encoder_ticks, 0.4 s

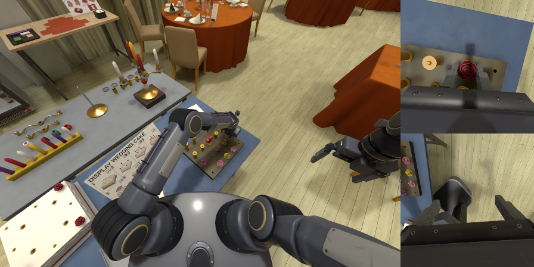R joints 13 -22 -22 114 -25 75 4, 199 -438 380, 0 0 -100, -57 -82 0, 110. L joints -31 90 8 51 -39 35 19, 563 -214 48, 26 -22 -94, -64 -77 0, 34. Torso joints 579. Base. Head -1 56. Camera 43 -4 829, 56 -1 -83, -3 -100 0
2197,1798,1794,3348,1759,2906,2095,110,1697,3070,2137,2628,1605,2450,2269,34,579,0,0,2048,2031,2685

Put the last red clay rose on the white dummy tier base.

2197,1797,1795,3346,1759,2909,2095,110,1738,2886,2124,2844,1584,2415,2304,29,578,0,0,2048,2031,2685
